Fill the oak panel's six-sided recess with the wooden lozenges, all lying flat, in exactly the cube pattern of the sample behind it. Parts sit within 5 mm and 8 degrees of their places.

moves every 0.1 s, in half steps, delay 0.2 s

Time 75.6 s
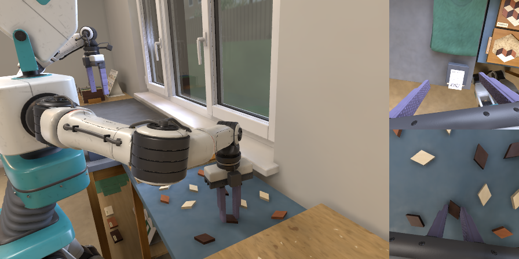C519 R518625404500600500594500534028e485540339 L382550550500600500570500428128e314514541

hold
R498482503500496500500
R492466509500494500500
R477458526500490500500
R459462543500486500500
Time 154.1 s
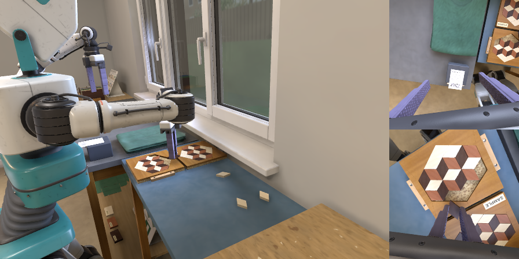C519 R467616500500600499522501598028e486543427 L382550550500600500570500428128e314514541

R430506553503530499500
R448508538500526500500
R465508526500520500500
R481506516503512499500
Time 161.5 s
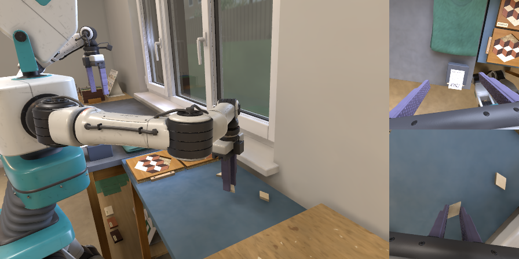C519 R520616433500600500556500583028e496541361 L382550550500600500570500428128e314514541

R431500577
R430500575500498500500
R432500576
R431500577
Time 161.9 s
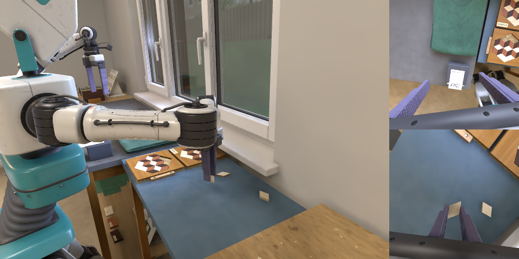C519 R505616450500600499556501583028e499541374 L382550550500600500570500428128e314514541

R431500577
R432500576
R432500576502498501500
R432500576
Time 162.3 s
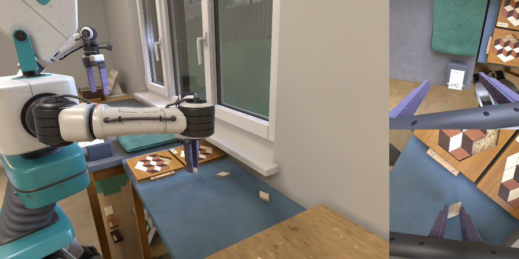C519 R489616467500600499555501583028e499543391 L382550550500600500570500428128e314514541

R431500577
R432500576
R438504570
R446506561503498499500
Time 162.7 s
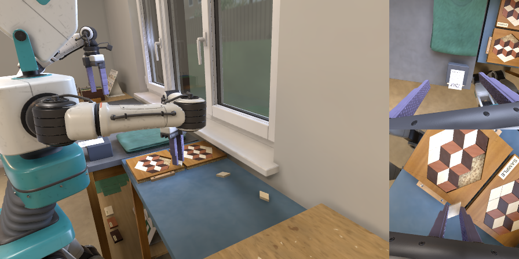C519 R474616484500600499555501584028e495544410 L382550550500600500570500428128e314514541

R458508545
R472508530
R485506517
R495504509
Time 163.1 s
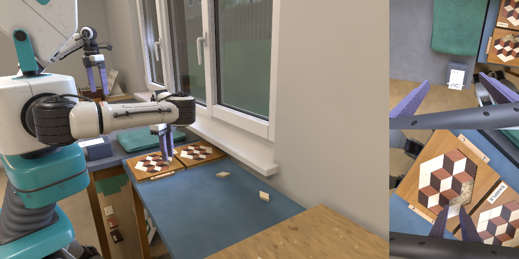C519 R463617496500600500554500584028e488545424 L382550550500600500570500428128e314514541

R498502503
hold
hold
hold
R499508497
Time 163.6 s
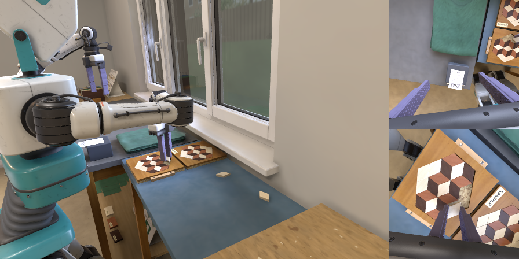C519 R462618498500600500554500584028e486546427 L382550550500600500570500428128e314514541

R499514497
R499514497
R499510497
R499506494
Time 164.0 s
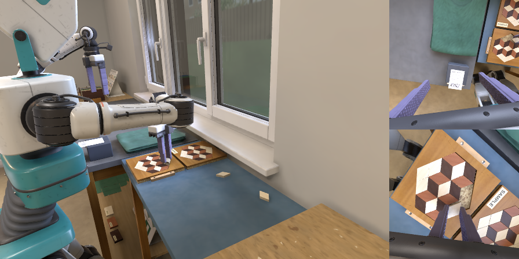C519 R462620498500600500554500584028e486546426 L382550550500600500570500428128e314514541

R497502493
R498502496
R499504502500500500512
hold
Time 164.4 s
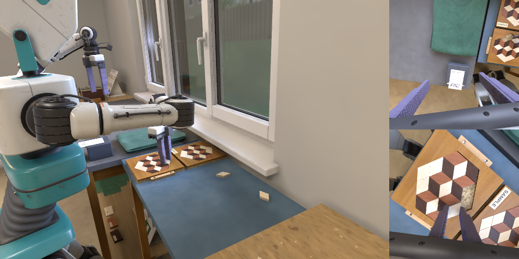C519 R461621496500600500554500584028e486547426 L382550550500600500570500428128e314514541

hold
hold
hold
R500500500
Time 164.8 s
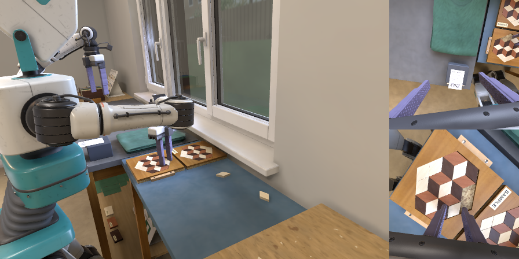C519 R461621497500600500554500584040e486548426 L382550550500600500570500428128e314514541

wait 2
R504482498
R510468495500498500500
R530470486500496500500
R552484476
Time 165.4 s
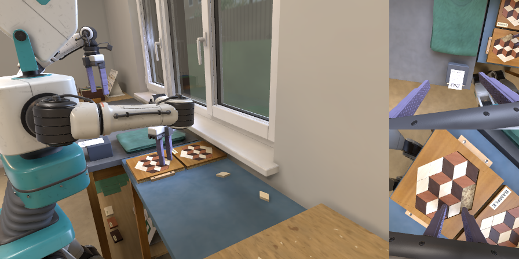C519 R461620497500600500554500584040e486547425 L382550550500600500570500428128e314514541

R572494467500496500500
R584498460500494500500
R589500459
R589500459498496499500
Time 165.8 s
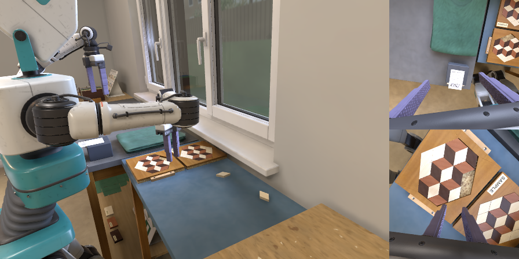C519 R472616492500600500552500586040e491544418 L382550550500600500570500428128e314514541

R589500459498494499500
R591500460
R589504459500496500500e511490462
R587508458500494500500
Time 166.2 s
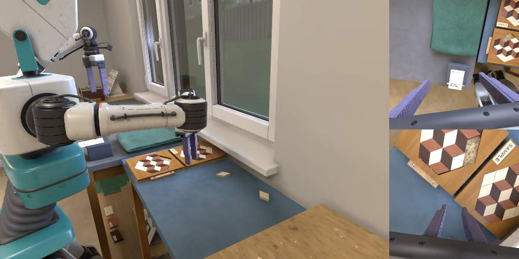C519 R492616482500600500548500588040e496544407 L382550550500600500570500428128e314514541

R584512460
R575518466498496499500
R558518475
R537514483501498498500
